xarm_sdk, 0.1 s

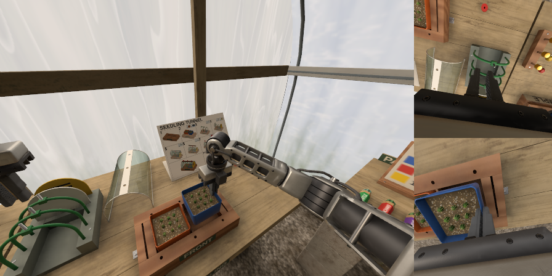R 480 -100 126, -2 5 -100, 35 -94 -5, 3. L 401 370 292, 1 0 -100, -34 94 -1, 14. Base. Head -10 29. Camera 130 -15 557, 86 -14 -49, -17 -99 0
right.set_servo_cartesian([479.7, -99.7, 125.7, -176.9, -0.1, 20.4])
right.set_gripper_position(20)
left.set_servo_cartesian([401.0, 369.8, 292.3, -179.7, 0.2, -159.9])
left.set_gripper_position(105)
base.move(0.0, 0.0, 0.0)
head.move(-9.6, 29.2)

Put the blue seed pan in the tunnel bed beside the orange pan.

right.set_servo_cartesian([479.2, -99.6, 124.9, -176.4, -0.1, 20.3])
right.set_gripper_position(0)
left.set_servo_cartesian([400.7, 369.9, 292.3, -179.7, 0.2, -159.9])
